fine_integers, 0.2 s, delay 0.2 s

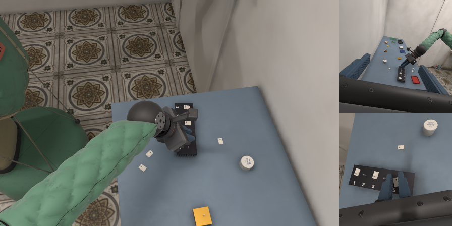R 696 -384 59, 59 12 -79, 20 -98 0, 13. L 830 -3 312, -6 -100 -7, -100 7 -2, 110. Camera 545 -731 778, 13 51 -85, 98 -17 5
69575,-38441,5857,-29033,-2950,-9815,1294,82999,-305,31154,11987,-13107,11466,11000

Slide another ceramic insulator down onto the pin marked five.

69642,-38054,5219,-29029,-2796,-9835,0,82890,-295,31240,11983,-13118,11488,11000
